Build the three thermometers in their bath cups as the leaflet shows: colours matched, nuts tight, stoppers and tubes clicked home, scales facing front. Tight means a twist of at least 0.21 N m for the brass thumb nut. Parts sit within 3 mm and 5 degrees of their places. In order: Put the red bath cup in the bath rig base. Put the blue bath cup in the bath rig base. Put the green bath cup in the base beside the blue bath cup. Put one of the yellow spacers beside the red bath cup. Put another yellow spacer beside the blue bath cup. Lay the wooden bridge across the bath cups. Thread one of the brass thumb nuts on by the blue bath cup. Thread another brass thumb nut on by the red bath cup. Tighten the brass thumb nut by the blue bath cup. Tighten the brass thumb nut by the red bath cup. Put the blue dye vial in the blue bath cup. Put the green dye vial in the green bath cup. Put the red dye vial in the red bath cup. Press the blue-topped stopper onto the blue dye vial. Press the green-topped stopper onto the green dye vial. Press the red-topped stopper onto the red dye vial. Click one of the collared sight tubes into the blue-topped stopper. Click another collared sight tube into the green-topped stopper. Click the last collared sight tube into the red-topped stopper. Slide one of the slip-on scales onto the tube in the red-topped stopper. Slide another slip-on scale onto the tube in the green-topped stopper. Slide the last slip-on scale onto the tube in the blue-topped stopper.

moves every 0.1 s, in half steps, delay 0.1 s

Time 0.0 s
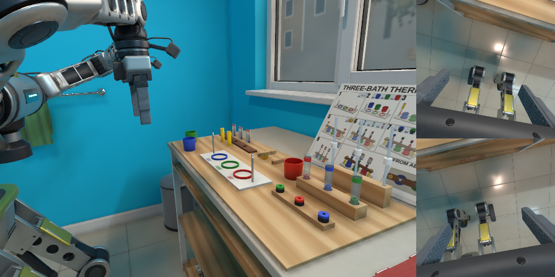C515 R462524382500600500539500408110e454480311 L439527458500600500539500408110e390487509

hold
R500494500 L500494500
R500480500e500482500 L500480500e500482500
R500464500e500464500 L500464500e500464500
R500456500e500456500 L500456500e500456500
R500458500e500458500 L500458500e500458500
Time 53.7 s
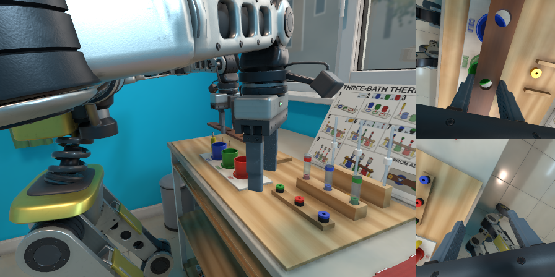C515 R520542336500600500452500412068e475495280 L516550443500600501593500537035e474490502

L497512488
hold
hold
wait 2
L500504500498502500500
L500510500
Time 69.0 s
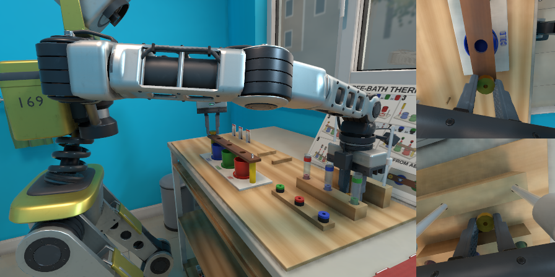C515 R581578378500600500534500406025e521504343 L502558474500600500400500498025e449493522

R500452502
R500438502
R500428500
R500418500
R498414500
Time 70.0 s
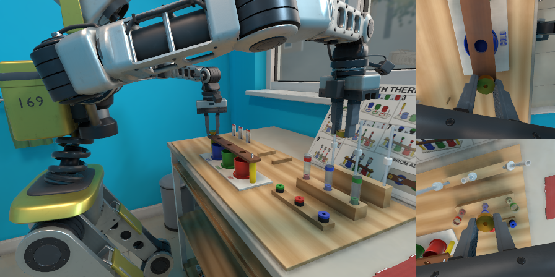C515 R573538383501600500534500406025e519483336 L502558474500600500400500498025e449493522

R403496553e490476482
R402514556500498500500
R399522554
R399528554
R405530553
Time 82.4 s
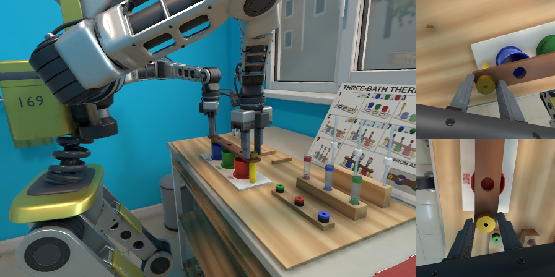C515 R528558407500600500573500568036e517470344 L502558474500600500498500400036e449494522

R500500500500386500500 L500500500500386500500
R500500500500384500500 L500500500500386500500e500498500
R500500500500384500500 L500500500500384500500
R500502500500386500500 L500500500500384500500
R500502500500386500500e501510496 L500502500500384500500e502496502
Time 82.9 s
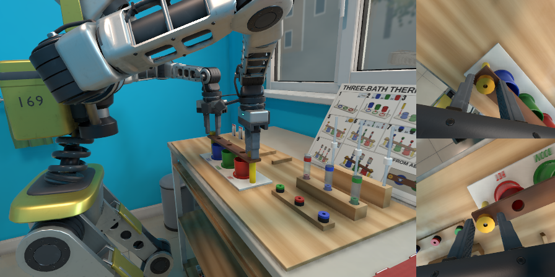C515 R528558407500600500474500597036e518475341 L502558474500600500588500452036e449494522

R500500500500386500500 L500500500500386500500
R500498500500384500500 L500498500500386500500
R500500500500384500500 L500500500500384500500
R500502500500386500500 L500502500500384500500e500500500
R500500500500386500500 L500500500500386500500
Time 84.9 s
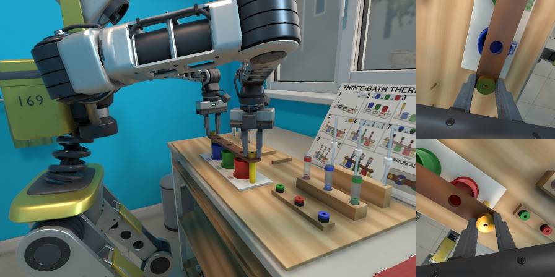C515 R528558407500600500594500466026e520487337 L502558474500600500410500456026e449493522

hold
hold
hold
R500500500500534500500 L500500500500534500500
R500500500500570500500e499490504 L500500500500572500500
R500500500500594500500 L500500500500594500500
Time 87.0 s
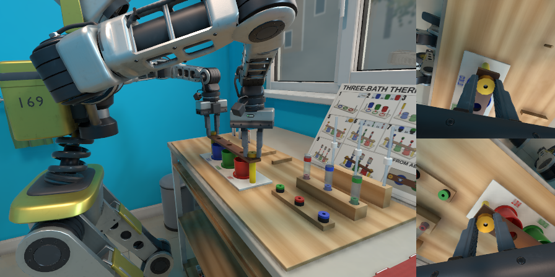C515 R528558407500600500410500543025e519479340 L502558474500600500594500535025e449493522

R498500500500614500500e495482507 L500500500500616500500e500496500
R498500500500614500500 L500500500500614500500
R498500500500616500500 L500500500500614500500
R498500500500616500500 L500500500500616500500
R498500500500614500500e496480509 L500500500500616500500e500498498
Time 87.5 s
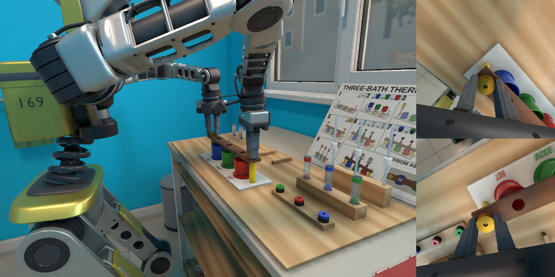C515 R528558407500600500497500600025e518475341 L502558474500600500575500434025e449494522

R498500500500614500500 L500500500500616500500
R498500500500614500500 L500500500500614500500
R498500500500612500500 L500500500500610500500
R500500500500594500500 L500500500500594500500
R500500500500570500511e494484511 L500500500500570500511e502494498
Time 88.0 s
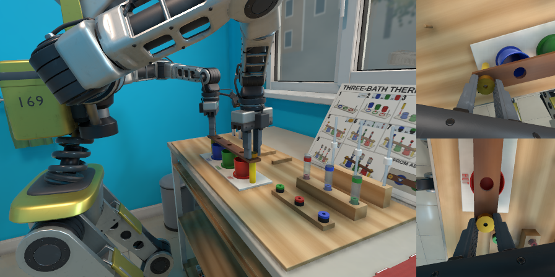C515 R528558407500600500586500551025e517470344 L502559474500600500477500403025e449494522

R500500500500538500500 L500500500500538500500
R500500500500512500500
L500500500500502500500
hold
hold
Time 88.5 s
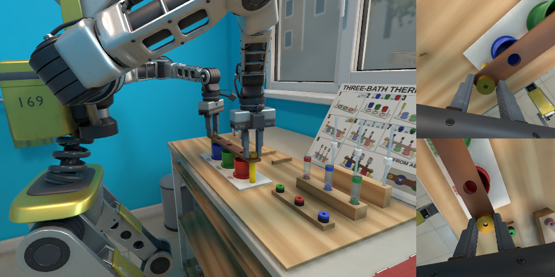C515 R528558407500600500598500520025e516468345 L502559474500600500447500415036e449493522

hold
hold
R500500500500494500500 L500500500500494500500
R500500500500466500500 L500500500500466500500
R500500500500434500500 L500500500500434500500
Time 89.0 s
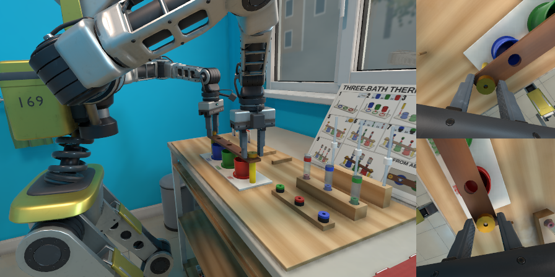C515 R528558407500600500597500525036e516468345 L502559474500600500451500413036e449493522

R500500500500408500500 L500500500500408500500
R500500500500392500500 L500500500500392500500
R500500500500386500500 L500500500500386500500e500498500
R500500500500386500500 L500500500500386500500
R500500500500386500500 L500500500500384500500
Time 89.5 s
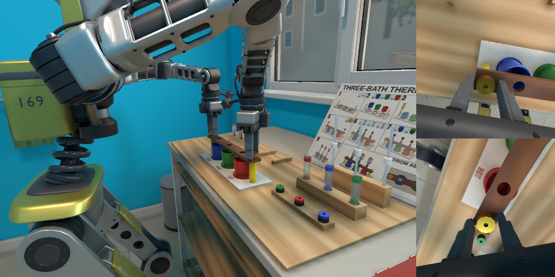C515 R528558407500600500537500593036e518473342 L502559474500600500541500409036e449494522

R500500500500386500500e503512495 L500500500500384500500e502496500
R500500500500384500500 L500500500500386500500
R500500500500384500500 L500500500500386500500
R500502500500386500500 L500500500500384500500
R500500500500386500500e501510496 L500500500500384500500e502496502
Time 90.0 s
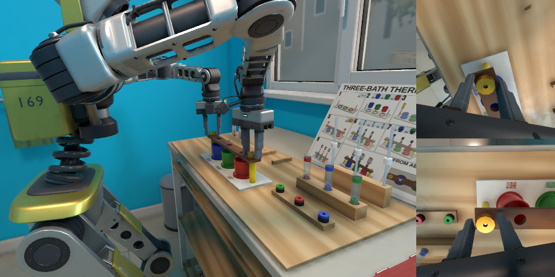C515 R528558407500600499436500576036e519477340 L502559474500600500600500494036e449494522

R500500500500384500500 L500500500500386500500
R500498500500384500500 L500500500500386500500
R500500500500386502500 L500500500500384500500
R500502500500386502500e502508498 L500500500500384500500e500496500
R500500500500384500500 L500500500500386500500
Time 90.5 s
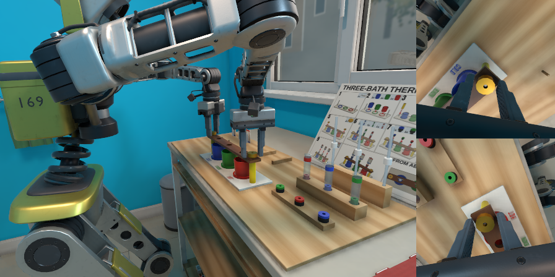C515 R528558407500600500402500479036e519481339 L502559474500600500552500586036e449494522

R500500500500384500500 L500500500500386500500
R500500500500386500500 L500500500500384500500
R500500500500386500500 L500500500502384500500e500496500
R500500500500384500500e500502500 L500500500502386500500
R500500500500384500500 L500500500500386500500
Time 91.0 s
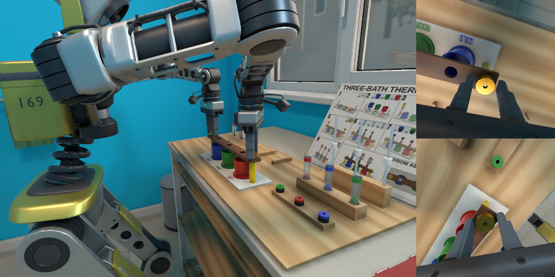C515 R528558407500600500473500404036e520484338 L502559474500600500448500586036e449493522

R500500500500386500500 L500500500500384500500
R500502500500386500500 L500500500500384500500
R500500500500384500500 L500500498500386500500e500494500
R500500500500388500500 L500500500500388500500
R500500500500408500500 L500500500500406500500
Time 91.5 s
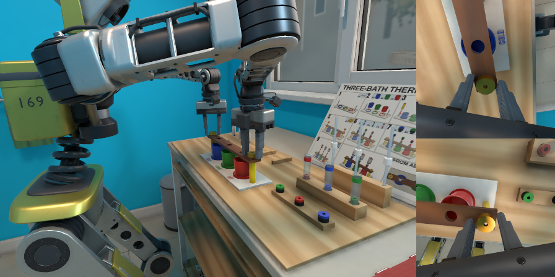C515 R528558407500600500573500432036e520486337 L502558474500600500400500495036e449493522

R500500500500430500479 L500502500500430500479
R500500500500462500500e500498500 L500500500500462500500
R500500500500488500500
hold
hold
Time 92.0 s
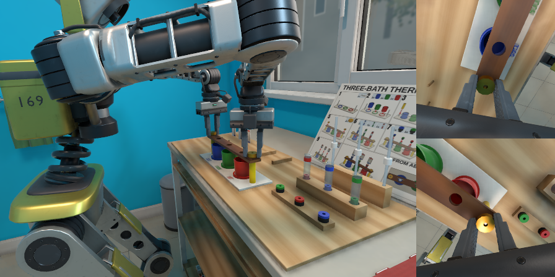C515 R528558407500600501595500468027e520487337 L502559474500600500412500453026e449493522

hold
R500500500500534500500 L500498500500534500500
R500500500500570500500 L500498500500570500500
R500500500500594500500e499490504 L500500500500594500500
R500500500500608500500 L500500500500608500500
R500500500500614500500 L500500500500614500500e500498500
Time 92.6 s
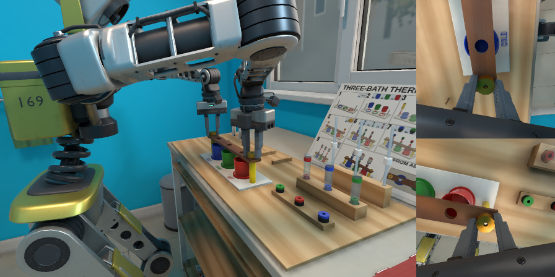C515 R528558407501600500564500423027e520486337 L502559474500600500400500507026e449494522

R500500500500614500500 L500500500500616500500
R500500500500616500500 L500500500500616500500
R500500500500616500500e499492504 L500500500500614500500
R500500500500616500500 L500500500500614500500e500496500
R500500500500614500500 L500500500500616500500
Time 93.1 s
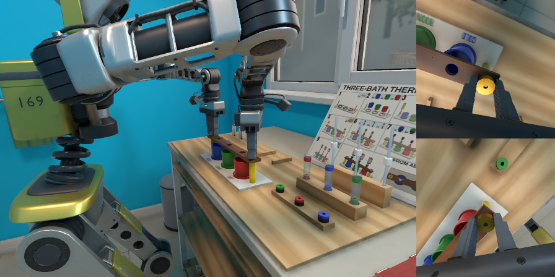C515 R528558407501600500462500408027e520484338 L502559474500600500459500591026e449494522

R500500500500614500500 L500500500500616500500
R500500500500616500500e497486507 L500500500500614500500
R500500500500616500500 L500500500500614500500e500498500
R500500500500616500500 L500500500500616500500
R500500500500614500500 L500500500500616500500
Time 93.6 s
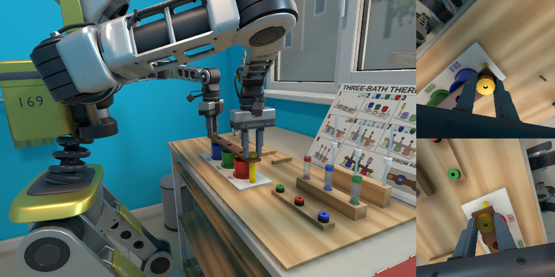C515 R528558407500600499400500491027e519481339 L502559474500600500562500579026e449494522

R500500500500614500500 L500500500500616500500
R500500500500616500500 L500500500500616500500e500496500
R500502500500616500500 L500500500500614500500
R500502500500616500500e495484507 L500500500500614500500
R500502500500614500500 L500500500500616500500
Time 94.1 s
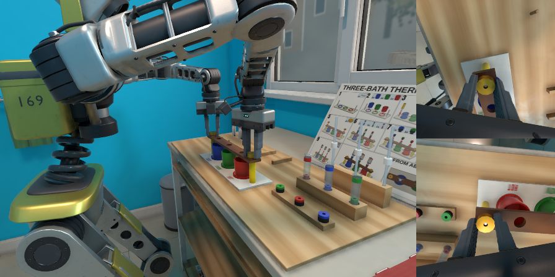C515 R528558407499600500445500584027e519478340 L502559474500600500598500482026e449494522

R500502500500614500500 L500500500500616500500e500498500
R500502500500616500500 L500500500500616500500
R500502500500616500500 L500500500500614500500
R500502500500614500500 L500500500500614500500e500498500
R500502500500614500500 L500500500500616500500
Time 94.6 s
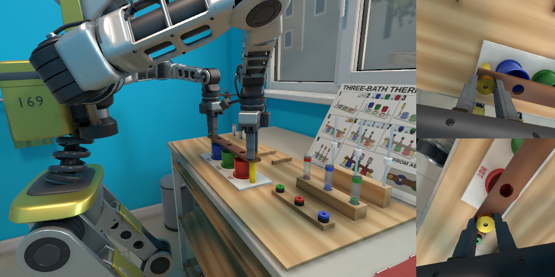C515 R528558407500600500549500587027e518474342 L502559474500600500530500405026e449494522

R500502500500612500500e493478514 L500500500500612500500
R500502500500594500500 L500500500500594500500
R500502500500570500510 L500500500500570500510
R500502500500538500500 L500500500500538500500
R500500500500512500500
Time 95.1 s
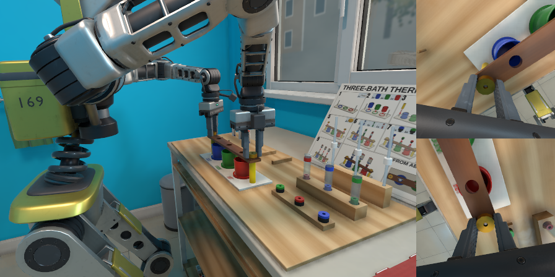C515 R528559407500600501598500522036e516469344 L502559474500600500448500414036e449494522

L500500500500502500500
R500500500500494500500 L500500500500494500500
R500500500500466500500 L500500500500468500500e500494500
R500500500500434500500 L500500500500440500500
R500500500500408500500 L500500500500416500500
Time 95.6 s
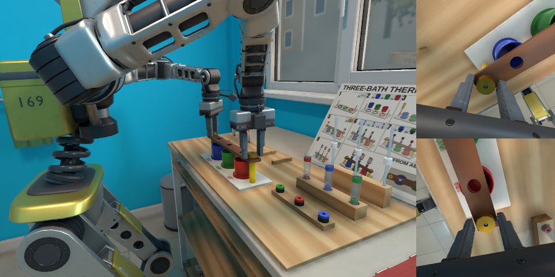C515 R528559407500600501593500537037e516469344 L502559474500600500461500408036e449494522

R500500500500392500500 L500500500500402500500
R500500502500386500500 L500500500500396500500e500498500
R500500500500384500500 L500500500500396500500
R500500500500384500500 L500500500500396500500
R500500500500386500500 L500500500500396500500e500498500
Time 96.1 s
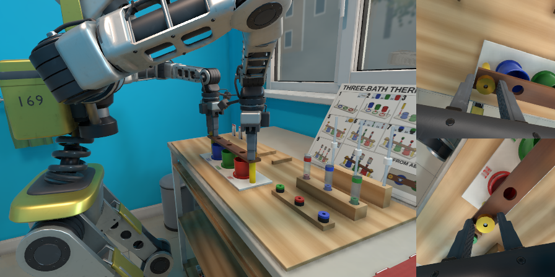C515 R528559407499600500517500599037e518475342 L502559474500600500551500414036e449494522

R500500500500386500500 L500500500500396500500
R500500500500384500500 L500500500500396500500
R500502500500384500500e501512496 L500500500500396500500
R500500500500386500500 L500500500500394500500e498494500
R500498500500386500500e501508494 L500500500500394500500
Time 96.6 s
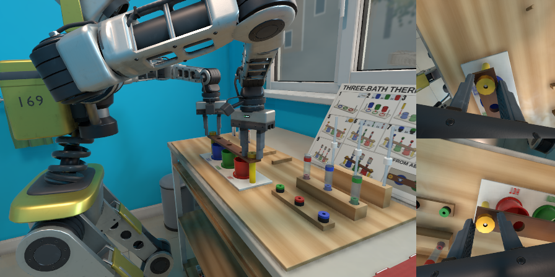C515 R528559407500600499420500561037e519479340 L502559474500600500600500495036e449494522

R500500500500386500500 L502498500500396500500
R500502500500384500500 L500500500500396500500
R500502500500384502500 L500502500500396500500
R500500500500386500500e501508494 L500500500500396500500
R500500500500386500500 L500500500500396500500
